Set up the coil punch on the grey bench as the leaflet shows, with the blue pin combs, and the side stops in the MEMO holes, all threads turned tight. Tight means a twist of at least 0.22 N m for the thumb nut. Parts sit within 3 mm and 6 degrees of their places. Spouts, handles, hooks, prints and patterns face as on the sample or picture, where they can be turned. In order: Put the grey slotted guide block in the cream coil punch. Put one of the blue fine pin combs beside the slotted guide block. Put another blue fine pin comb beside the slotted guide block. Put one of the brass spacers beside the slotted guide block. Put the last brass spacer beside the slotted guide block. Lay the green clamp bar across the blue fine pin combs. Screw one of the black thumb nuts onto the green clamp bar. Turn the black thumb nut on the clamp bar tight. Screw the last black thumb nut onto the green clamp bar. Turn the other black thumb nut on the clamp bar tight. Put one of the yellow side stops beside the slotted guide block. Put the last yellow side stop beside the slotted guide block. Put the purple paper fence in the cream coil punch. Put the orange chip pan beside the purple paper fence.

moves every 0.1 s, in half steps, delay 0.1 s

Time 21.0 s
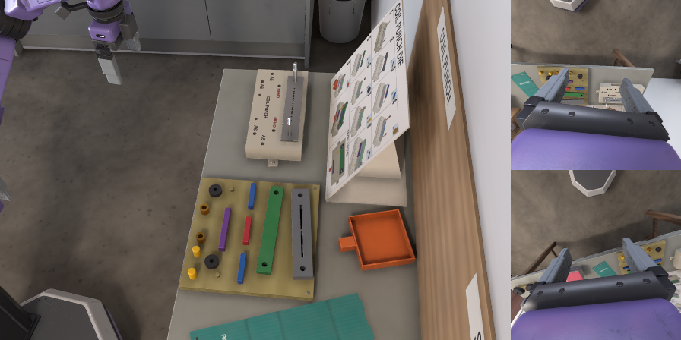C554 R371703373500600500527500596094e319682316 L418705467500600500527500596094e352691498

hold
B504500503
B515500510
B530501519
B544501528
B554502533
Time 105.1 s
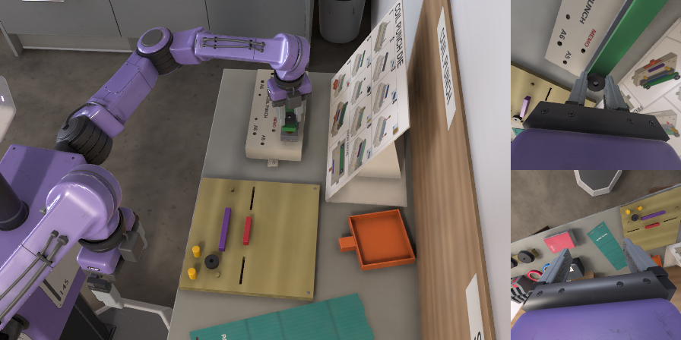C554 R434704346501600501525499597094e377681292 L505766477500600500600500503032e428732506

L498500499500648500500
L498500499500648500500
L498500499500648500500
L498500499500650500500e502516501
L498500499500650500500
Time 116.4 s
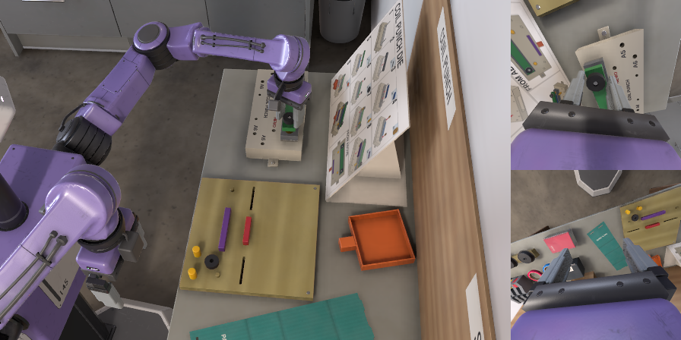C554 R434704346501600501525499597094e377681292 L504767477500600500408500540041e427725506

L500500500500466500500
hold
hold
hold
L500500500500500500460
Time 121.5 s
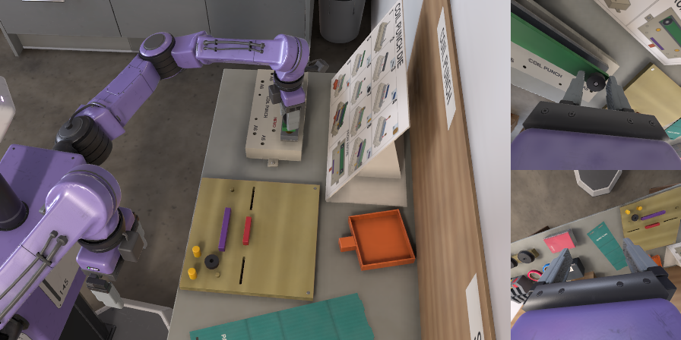C554 R434704346501600501525499597094e377681292 L505767477500600500547500412041e429734506

L500500500500350500500
L500500500502352501500e501494498
L500500500499352502500
L500500500499352502500
L500500500500350500500
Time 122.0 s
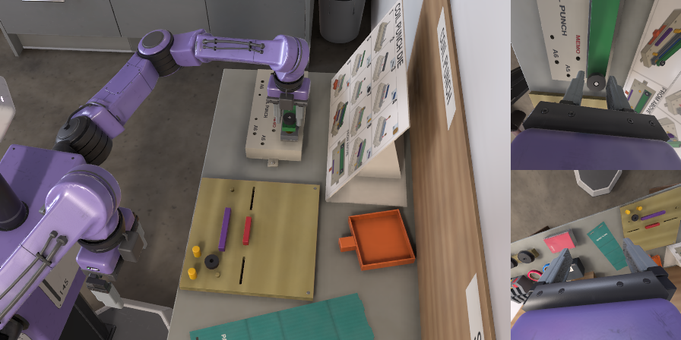C554 R434704346501600501525499597094e377681293 L505767477500600500600500501041e428732506

L500498500502350501500
L500498500500350500500
L500498500500352500500e497496501
L500500500500352500500
L500502500500352500500
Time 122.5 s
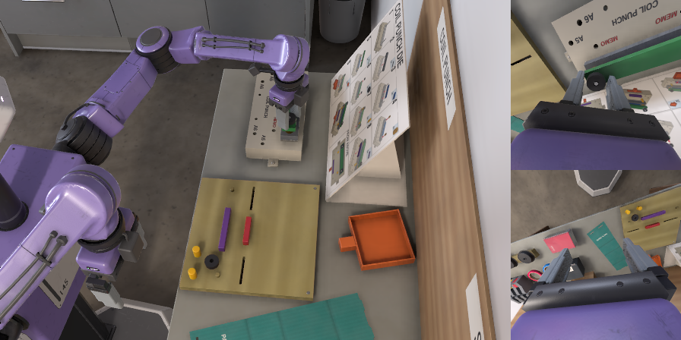C554 R434704346501600501525499597094e377681292 L505767477500600500545500589041e428730506

L500500500500350500500
L498500499500350500500
L498498499500350500500
L500498500500352500500e499488497
L500498500500352500500
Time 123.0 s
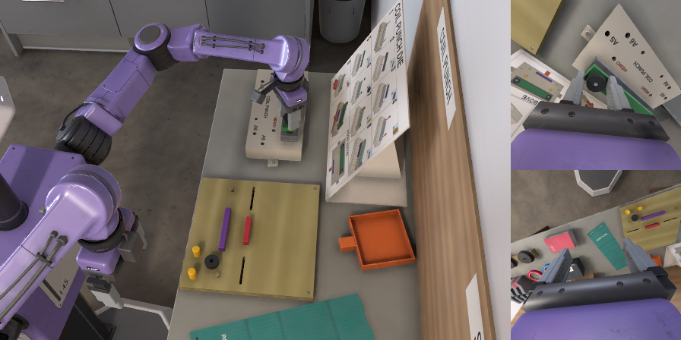C554 R434704346501600501525499597094e377681292 L504767477500600500442500581041e427726506

L500500500500352500500
L500500500500376500500
L500500500500424500500
L500500500500466500500
hold
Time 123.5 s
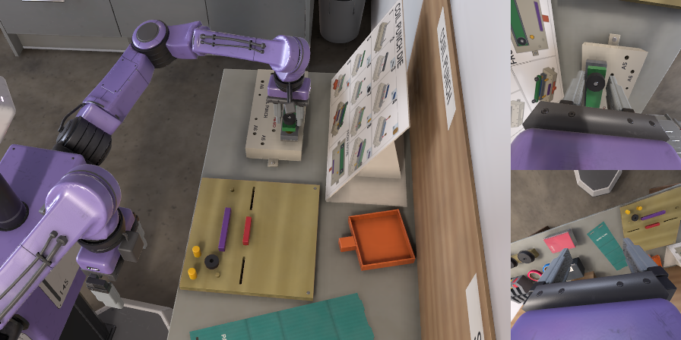C554 R434704346501600501525499597094e377681293 L505767477500600500402500518041e427724505

hold
hold
L498500499500500500460
hold
hold
hold
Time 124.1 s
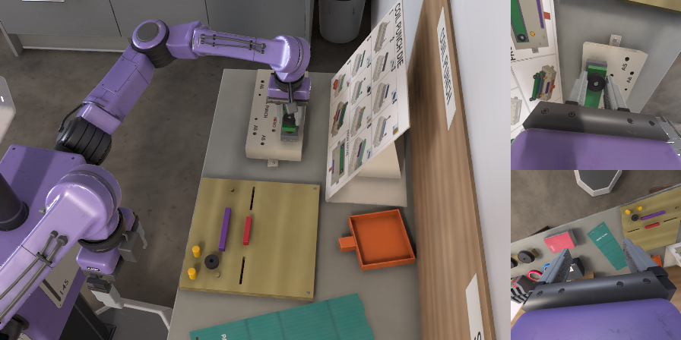C554 R434704346501600501525499597094e377681293 L505767477500600500401500517032e426724505

L498498499500508500500e502508501
L498498499500550500500e501512503
L498498499500596500500
L498500499500630500500
L498500499500644500500
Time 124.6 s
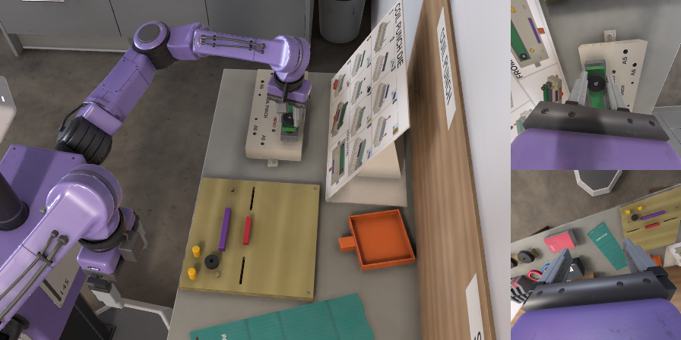C554 R434704346501600501525499597094e377681293 L505767477500600500418500557032e427726506

L498500499500648500500e504516502
L498500499500648500500
L498500499500648500500
L498500499500648500500
L498500499500650500500
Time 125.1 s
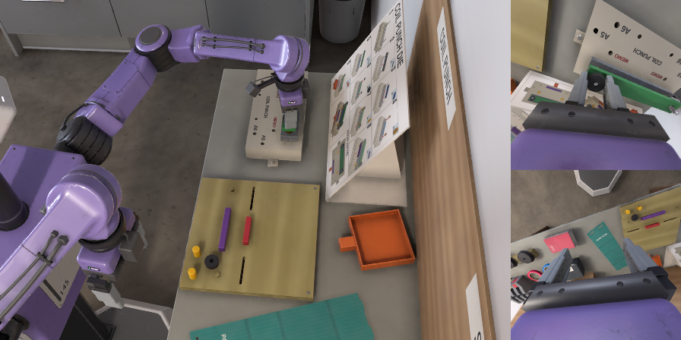C554 R434704346501600501525499597094e377681293 L505767477500600500512500599032e427728506

L498500499500650500500e504516502
L498500499500650500500
L498500499500648500500
L498500499500648500500
L498500499500648500500
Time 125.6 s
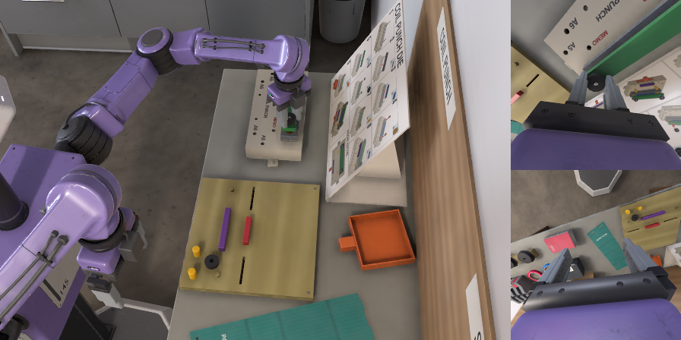C554 R434704346501600501525499597094e377681292 L505767477500600500594500535032e428731506

L498500499500650500500
L498500499500650500500e504516500
L498500499500650500500
L498500499500648500500
L498500499500648500500
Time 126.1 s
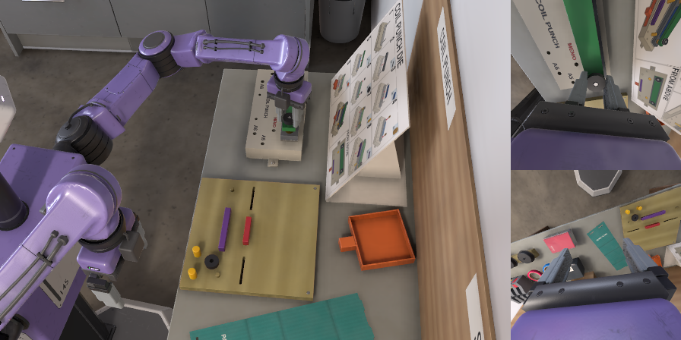C554 R434704346500600501525499597094e377681292 L505767477500600500574500433032e429733506

L498500499500648500500
L498500499500650500500
L498500499500650500500
L498500499500650500500e505514498
L498500499500642500500
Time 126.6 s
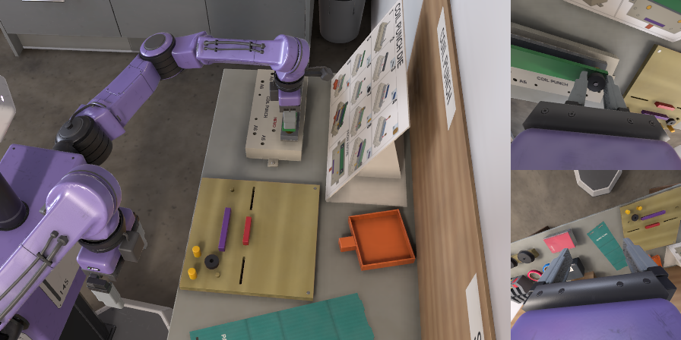C554 R434704346501600501525499597094e377681292 L505767477500600500475500403032e429735506

L498500499500600500500
L498500499500554500500
hold
hold
hold
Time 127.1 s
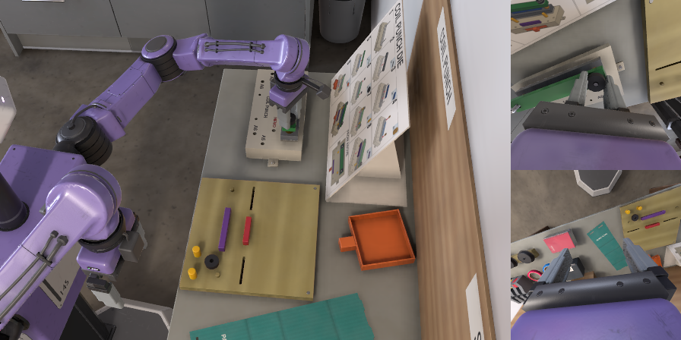C554 R434704346501600501525499597094e377681293 L505767477500600500435500424032e429736506

hold
L498500499500500500510
hold
hold
hold
L500500500500472500500
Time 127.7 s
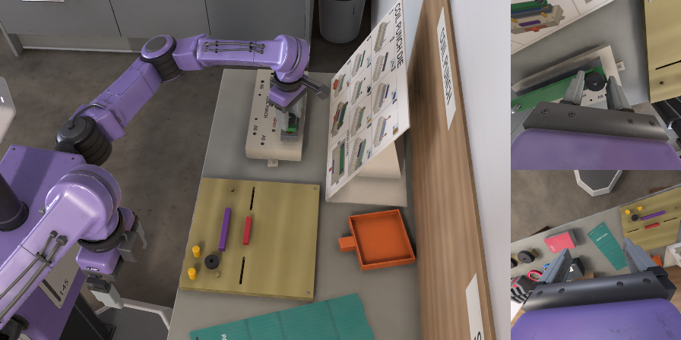C554 R434704346501600501525499597094e377681293 L504767477500600500435500424042e429736506

L500500500500426500500
L500498500500384500500
L500498500500362500500
L500498500500354500500
L500500500500352500500e500494500
